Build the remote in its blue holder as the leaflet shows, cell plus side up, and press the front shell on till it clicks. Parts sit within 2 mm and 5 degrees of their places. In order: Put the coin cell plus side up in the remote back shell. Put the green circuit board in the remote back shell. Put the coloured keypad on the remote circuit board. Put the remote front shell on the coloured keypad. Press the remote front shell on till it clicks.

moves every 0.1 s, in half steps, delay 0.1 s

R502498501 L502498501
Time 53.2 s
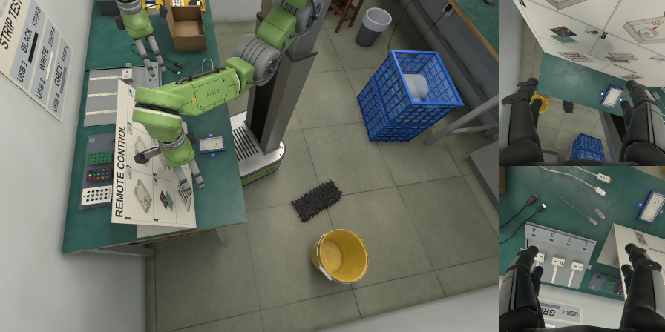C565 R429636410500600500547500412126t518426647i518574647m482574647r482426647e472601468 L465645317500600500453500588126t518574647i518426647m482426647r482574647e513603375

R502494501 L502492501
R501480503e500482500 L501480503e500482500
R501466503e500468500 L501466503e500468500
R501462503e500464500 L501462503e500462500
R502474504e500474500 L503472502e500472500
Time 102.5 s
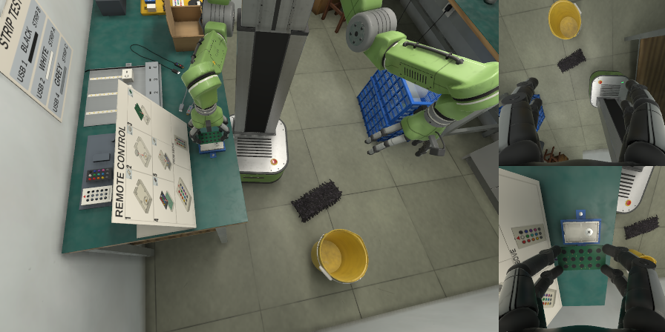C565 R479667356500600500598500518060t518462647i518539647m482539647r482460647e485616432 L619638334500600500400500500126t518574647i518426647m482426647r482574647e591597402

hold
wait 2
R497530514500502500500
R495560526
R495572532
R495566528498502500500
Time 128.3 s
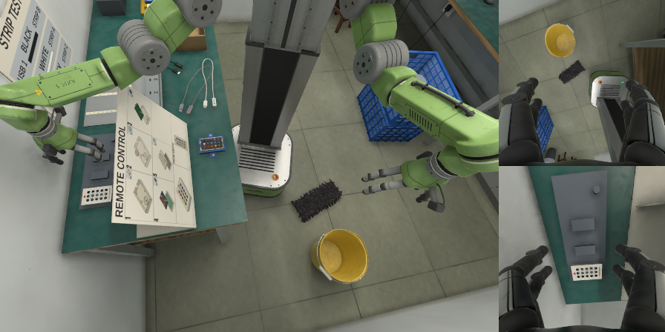C565 R379668333500600500600500510101t518441647i518558647m482558647r482442647e443601376 L610638301500600500401500514126t518574647i518426647m482426647r482574647e591597373

B504501502
B514503508
B526505516
B534506520
B533506520
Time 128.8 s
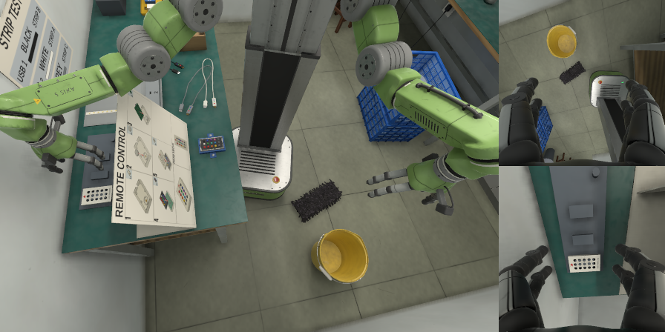C565 R382667323500600499599500513101t518441647i518558647m482558647r482442647e445601369 L613637298500600499401500511126t518574647i518426647m482426647r482574647e593597368

B525505514
hold
hold
hold
hold
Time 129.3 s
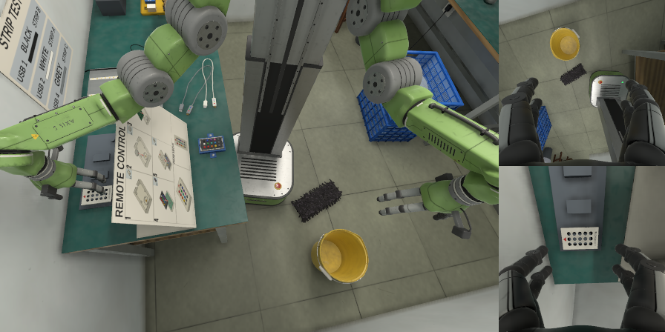C565 R386668307500600500599500516101t518441647i518558647m482558647r482442647e448601355 L618638289500600500400500508126t518574647i518426647m482426647r482574647e595597361

hold
hold
hold
hold
hold
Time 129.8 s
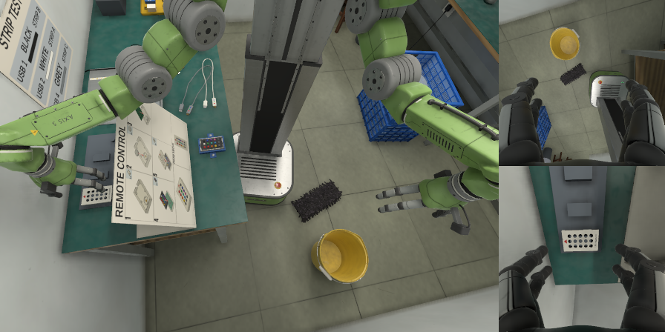C565 R386668307500600500599500516101t518441647i518558647m482558647r482442647e447601355 L618639289500600500400500508126t518574647i518426647m482426647r482574647e595597360

hold
R500526508
R498558502
R498580500
R498578498
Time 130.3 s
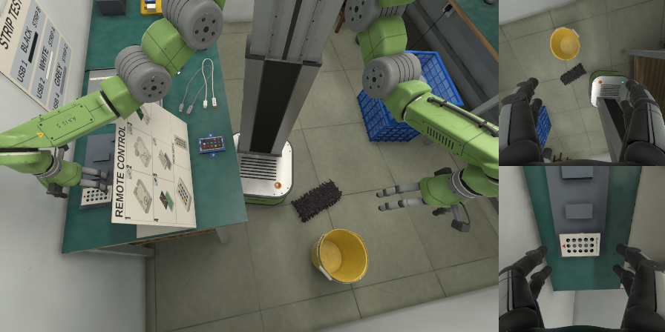C565 R386675309500600500599500516101t518441647i518558647m482558647r482442647e447601355 L618638291500600500400500508126t518574647i518426647m482426647r482574647e595597361

R500568502
R500554504
R500538504
R502526502
R502512502
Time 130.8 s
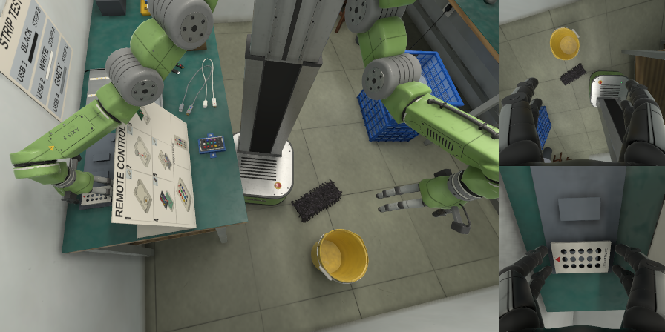C565 R385690309500600500599500516101t518441647i518558647m482558647r482442647e443600352 L618638290500600500400500508126t518574647i518426647m482426647r482574647e595597361

hold
hold
hold
hold
R502498500498500500500
R500500498
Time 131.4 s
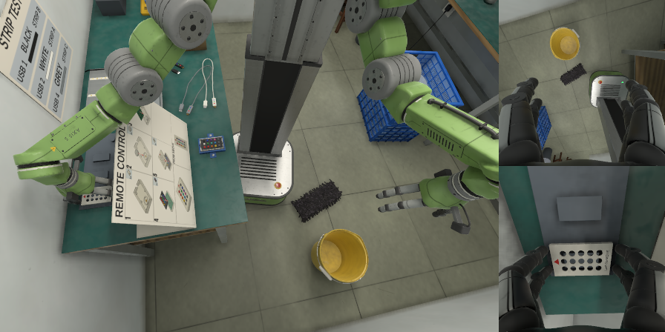C565 R385692309500600500599500516101t518441647i518558647m482558647r482442647e442600352 L618638290500600500400500508126t518574647i518426647m482426647r482574647e595597361

R500500498
hold
hold
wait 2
Rt500507500i500496500m500495500r500504500
hold
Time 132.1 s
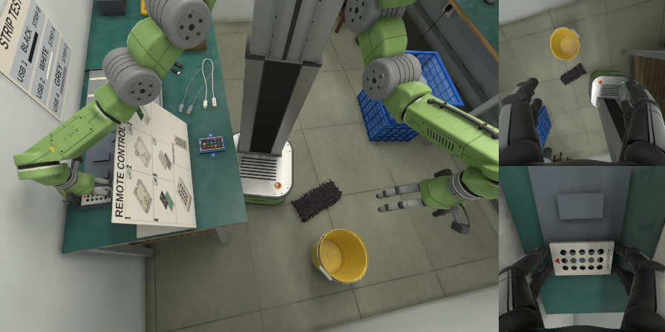C565 R385692308500600499599500516101t518441647i518558647m482558647r482442647e442599352 L618638290500600500400500508126t518574647i518426647m482426647r482574647e595597361

Ri500495500m500495500r500504500
Rt500498500i500499500m500499500r500501500
Rt500513500i500477500m500477500r500522500
Rt500530497i500455493m500454493r500545493
Rt500541493i500442485m500442484r500558485
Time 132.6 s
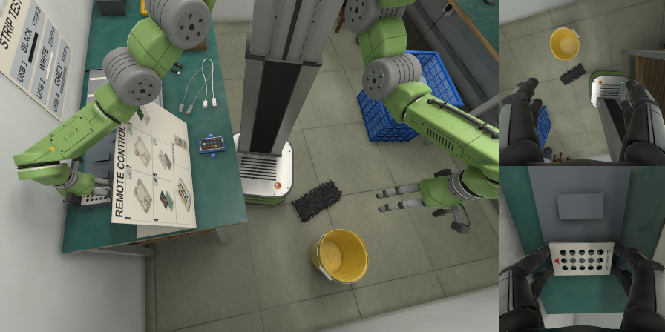C565 R385692308500600499599500516090t518447647i518553647m482553647r482447647e442599352 L618638290500600500400500508126t518574647i518426647m482426647r482574647e595597361

Rt500535495i500451489m500450489r500550489
Rt500527497i500461494m500460493r500541494
Rt500519500i500472498m500471498r500530498
Rt500512501i500481500m500481500r500520500
Rt500508500i500488500m500487500r500514500
Rt500505500i500492500m500491500r500510500
R502492502t500502500i500497500m500496500r500505500
R502478502t500501500i500498500m500497500r500503500
R502464502502500500500i500498500m500497500
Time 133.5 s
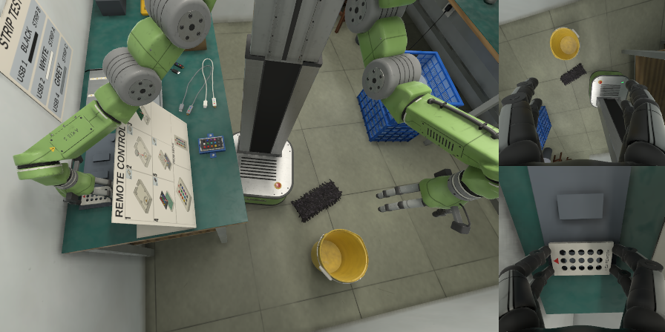C565 R385692308500600499599500516089t518447647i518552647m482552647r482447647e442599352 L618638290500600500400500508126t518574647i518426647m482426647r482574647e595597361

R502450502t500504501i500494501m500493501r500507501
R502452500t500507501i500490501m500489501r500512501
R502462502t500510501i500486501m500485501r500515501
R502476502t500513500i500481500m500480500r500520500
Rt500515499i500479499m500478499r500523499
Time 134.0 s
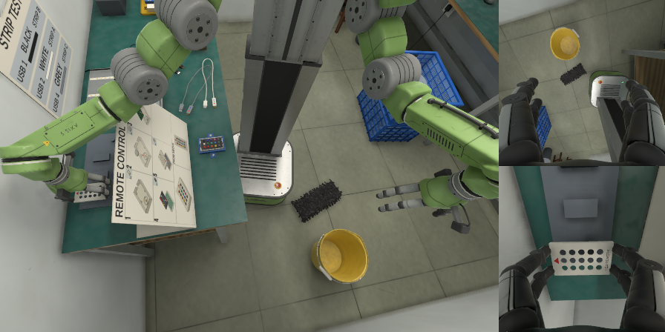C565 R385682308500600500599500516089t518447647i518552647m482552647r482447647e445601354 L618638290500600500400500508126t518574647i518426647m482426647r482574647e595597361

Ri500479499m500478499
Rt500514500r500522500
Rt500511500i500482500m500481499r500519500
R504478496t500508500i500486500m500485500r500514500
R511446482t500507500i500489500m500488500r500512500
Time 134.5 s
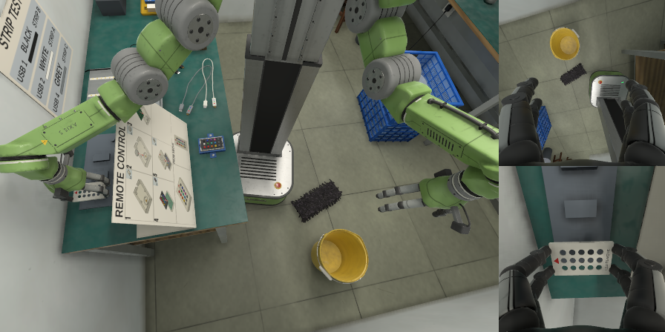C565 R385681308500600500599500516088t518448647i518552647m482552647r482447647e445601354 L618638290500600500400500508126t518574647i518426647m482426647r482574647e595597361

R515414472t500506500i500491500m500490500r500510500
R521400467500498500500t500505500i500493500m500492500r500509500
R525392465
R527390465t500505501r500508501
R531392467
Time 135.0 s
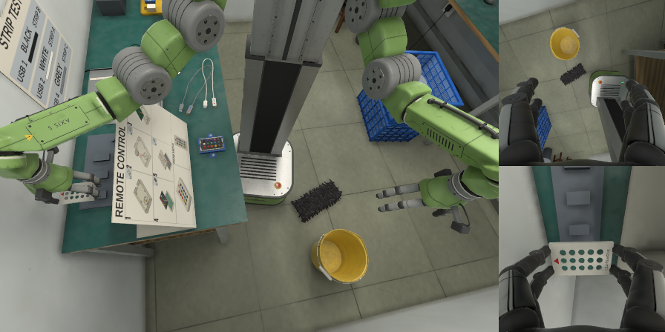C565 R389661301499600500599501517089t518447647i518553647m482552647r482447647e448598352 L618638290500600500400500508126t518574647i518426647m482426647r482574647e595597361

R535394467500498498500r500509501
R541396467t500508500i500489500m500489500r500513500
R549398468t500510500i500486500m500485500r500516500
R559404470i500485500r500517500
R571412470502498498500i500486500r500515500
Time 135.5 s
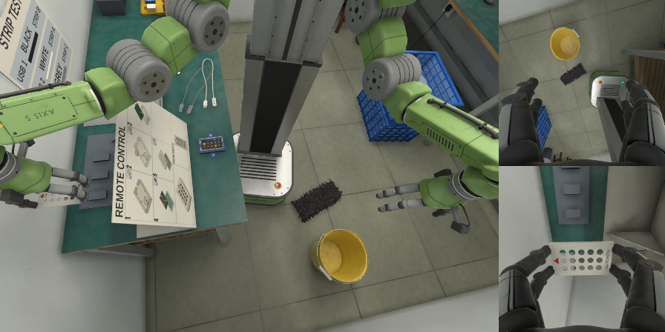C565 R398634292499600499598501517089t518447647i518552647m482552647r482447647e450589347 L618638290500600500400500508126t518574647i518426647m482426647r482574647e595597361

R583424471t500508500i500488500m500487500r500513500
R595440471t500507500i500489500m500488500
R605456473500498500500i500490501m500489501r500511501
R611472475t500506501i500491501m500490501r500510501
R615488480502498498500i500492501m500491501
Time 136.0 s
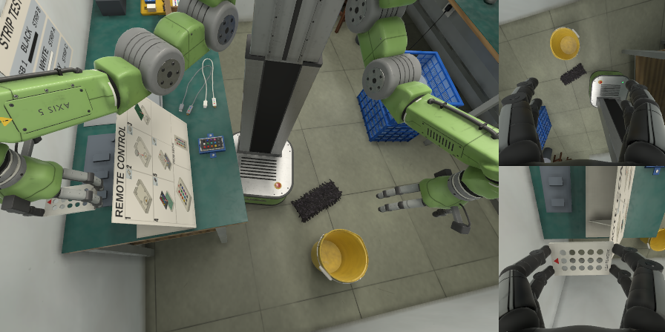C565 R419616284499600499598501519089t518447647i518552647m482552647r482447647e460581345 L618638290500600500400500508126t518574647i518426647m482426647r482574647e595597361

R617502484t500507500i500489500m500488500r500512500
R614516488t500511500i500483500m500483500r500518500
R612526494500498498500t500513500i500479500m500479499r500521500
R610538505i500481500m500480499r500520500
R604548517t500511500i500483500m500482500r500518500
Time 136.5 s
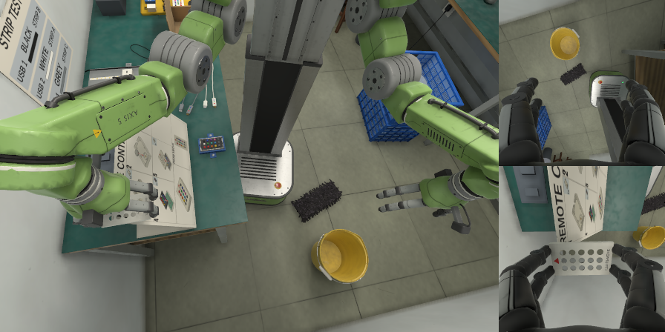C565 R448618280499600500598501520088t518447647i518552647m482552647r482447647e474583347 L618638290500600500400500508126t518574647i518426647m482426647r482574647e595597361

R593558533t500510500i500485500m500484500r500517500
R581564547500498498500t500509500i500486500m500486500r500515500
R568570560t500508500i500488500m500487500r500514500
R554572572502498498500i500489500m500488500r500513500
R544572579t500507500m500489500
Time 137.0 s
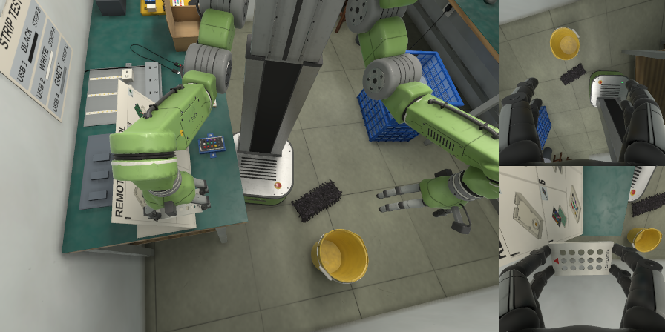C565 R471632289499600499598501521089t518447647i518552647m482552647r482447647e485598360 L618638290500600500400500508126t518574647i518426647m482426647r482574647e595597361

R535570585i500490500r500512500
R529568589500498498500m500489500
R525566593t500506500i500491500m500490500r500511500
R521564593r500510501
R519564595
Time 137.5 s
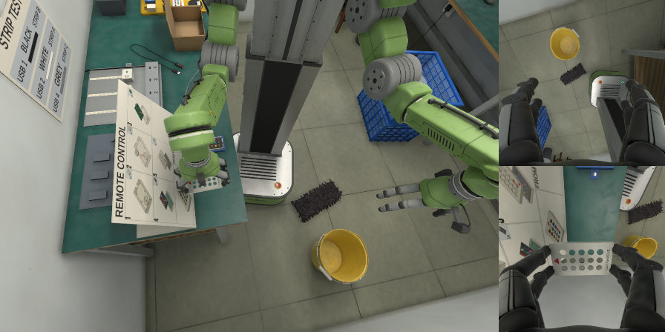C565 R480650310500600499598501522089t518447647i518552647m482552647r482447647e489612383 L618638290500600500400500508126t518574647i518426647m482426647r482574647e595597360

R517560591502498500500
R513552582m500491501
R512542566
R509530546m500490501r500511501
R505516526t500508500i500489500m500488500r500513500
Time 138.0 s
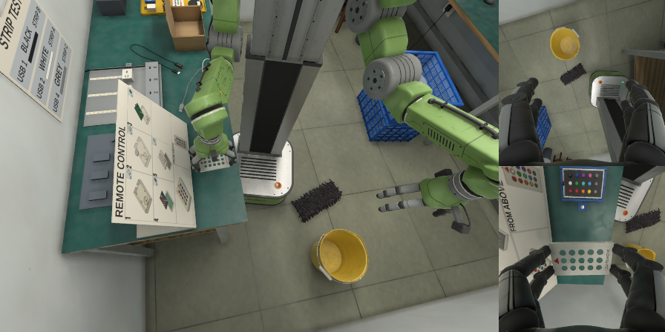C565 R484665332500600500597501523089t518447647i518552647m482552647r482447647e492617407 L618638290500600500400500508126t518574647i518426647m482426647r482574647e595597360

R500506512t500509501i500487501m500486500r500515501
Rt500510500i500485500m500485499r500516500
Rt500509500i500486500m500485500r500515500
hold
Ri500487500m500486500r500514500
Rt500507500i500488500m500488500r500513500
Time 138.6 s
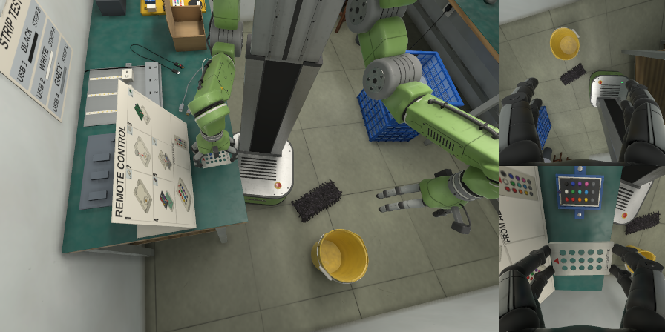C565 R485667335500600500597500523089t518447647i518552647m482552647r482447647e492616411 L618638290500600500400500508126t518574647i518426647m482426647r482574647e595597360

R498500502i500489500m500489500r500512500
Rt500506501i500490501r500511501
Ri500491501m500490501r500510501
Ri500492501m500491501
Rt500508500i500489500m500489500r500513500
Rt500512500i500483500m500482500r500519500
Rt500514499i500479499m500479499r500522499 B491498495
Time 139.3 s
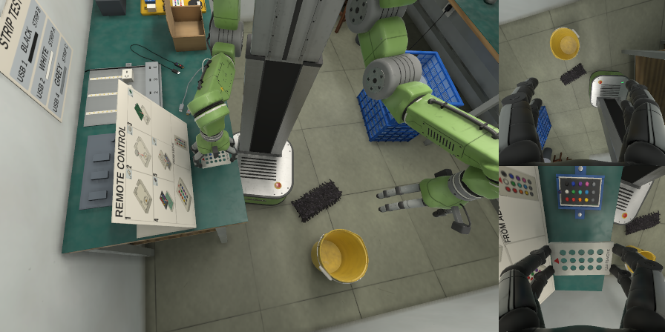C565 R485667335500600500597500523089t518447647i518552647m482552647r482447647e492616411 L618638290500600500400500508126t518574647i518426647m482426647r482574647e595597360

Rt500513500i500480500r500520500 B476496487
Rt500511500i500482500m500481500r500519500 B464494480
Rt500509500i500485500m500484500r500516500 B463494480
Rt500508500i500487500m500486500r500514500 B473495486
Rt500506500i500489500m500489500r500511500
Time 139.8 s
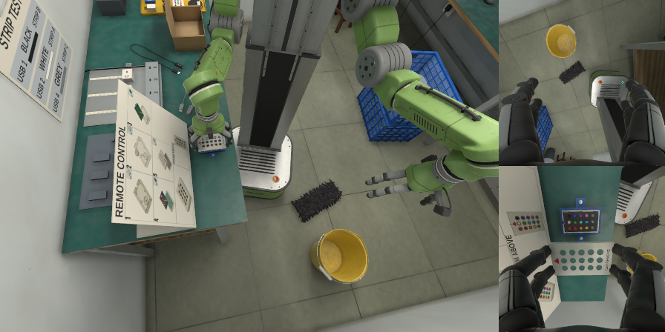C565 R480667353500600500598500518088t518447647i518552647m482552647r482448647e492616426 L611638301500600500401500513126t518574647i518426647m482426647r482574647e592597371

Ri500491500m500490500r500510500
Rt500505500m500491500
Ri500492501r500509501
Rm500492501
hold
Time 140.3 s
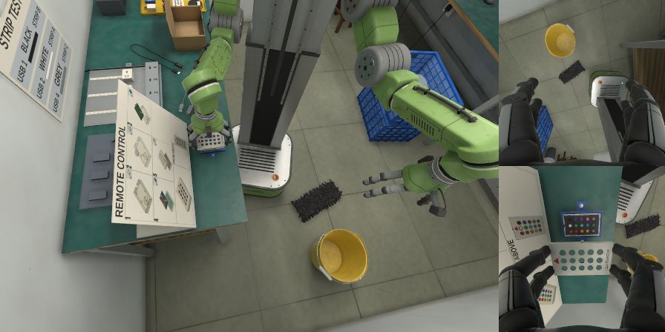C565 R480667351500600501598500517089t518447647i518552647m482552647r482447647e492617428 L611639298500600501401500513126t518574647i518426647m482426647r482574647e591597372

Rt500507500i500490500m500489500r500512500
Rt500511501i500484500m500483500r500517500
Rt500513500i500480499m500480499r500521499
Rt500512501i500482500m500481500r500519500 L500504490
Rt500511500i500484500m500483500r500517500 L500502494
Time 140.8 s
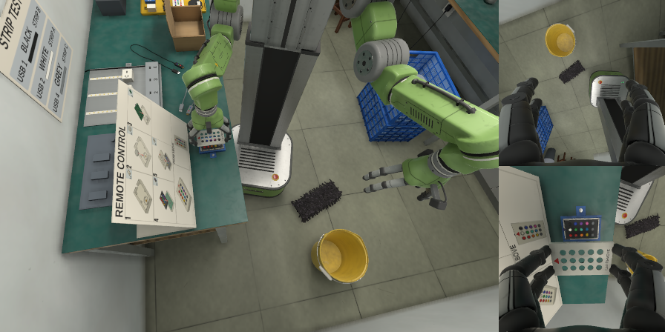C565 R479667354500600500598500517088t518448647i518552647m482552647r482448647e492616428 L610638302500600500401500513126t518574647i518426647m482426647r482574647e591597372

Rt500509500i500486500m500485500r500515500
Rt500508500i500488500m500487500r500514500 L500498506
Rt500507500i500489500m500488500r500512500
Ri500490500m500489500
R500500502t500506500i500491500m500490500r500511500
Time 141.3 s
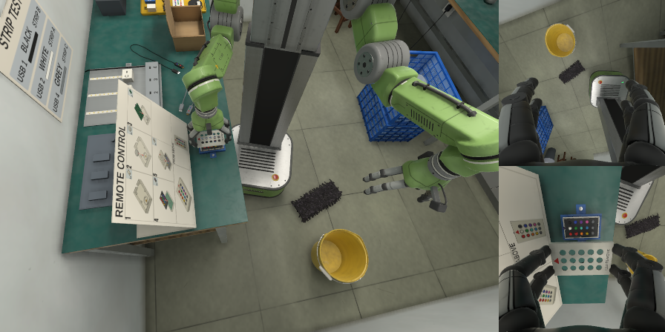C565 R480667353500600500598500517089t518447647i518552647m482552647r482447647e492616428 L611638301500600500401500513126t518574647i518426647m482426647r482574647e591597372

R497516522r500510501
R491538550
R491560554i500491501m500491501
R495576536
R496574516i500490501m500490501r500512501
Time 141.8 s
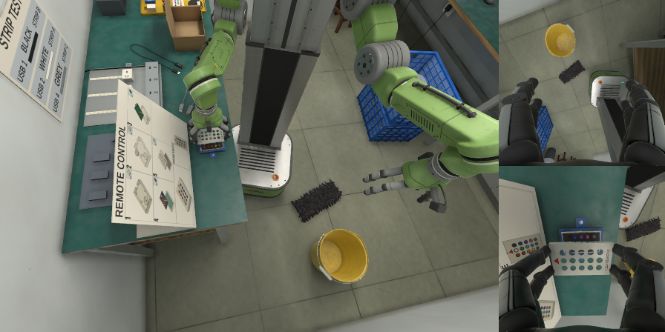C565 R478676361500600500598500517089t518447647i518553647m482552647r482447647e494615435 L611638301500600500401500513126t518574647i518426647m482426647r482574647e591597372

R498562504t500508500i500487500m500486500r500514500
R498546500t500512501i500482500m500481500r500519500
R500534500t500513500i500481499m500480499r500520499
R500520502t500512500i500482500m500481499r500519500
Rt500511500i500483500m500483499r500517500
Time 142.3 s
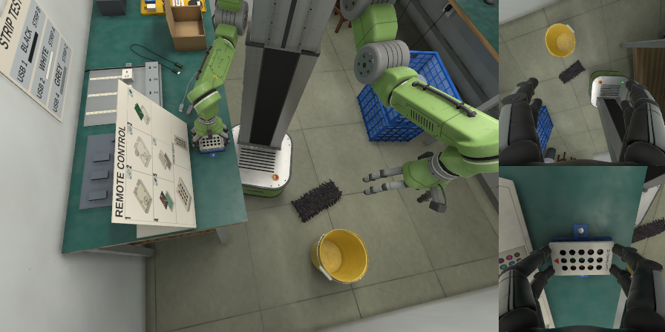C565 R478690362500600500598500517088t518448647i518552647m482552647r482448647e495617436 L610638301500600500401500513126t518574647i518426647m482426647r482574647e591597372

Rt500509500i500485500m500485500r500516500
R500500502t500508500i500487500m500487500r500514500
Rt500507500i500489500m500488500r500512500
R500500500500498500500t500506500i500491500m500490500r500511500
Rm500491500r500510500
Rt500506501i500492501r500510501
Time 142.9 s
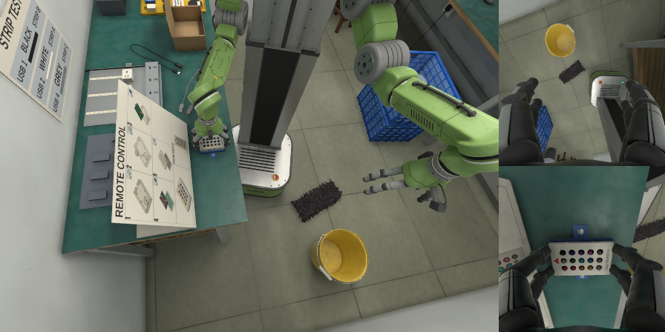C565 R478690362500600500598500518089t518447647i518552647m482552647r482447647e495617437 L611638301500600500401500513126t518574647i518426647m482426647r482574647e591597372

Rt500505501m500492501r500509501
hold
Rt500507500i500489500m500489500r500512500
R500500504t500512500i500482500m500481500r500519500
Rt500515499i500478499m500478499r500523499
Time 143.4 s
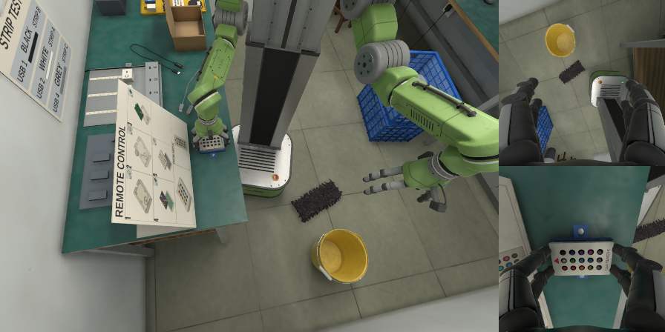C565 R478690362500600500598500518089t518447647i518552647m482552647r482447647e495617436 L611638301500600500401500513126t518574647i518426647m482426647r482574647e591597372

Rt500513500i500480500m500480500r500521500
Rt500511500i500482500m500481500r500519500
Rt500510500i500484500m500484500r500516500
Rt500508500i500487500m500487500r500513500
R500498500t500507500i500489500m500488500r500512500
R500498500500500498500t500506500i500490500m500489500r500511500
Ri500491500m500490500
Rm500491500r500510501
Rt500506500i500492500
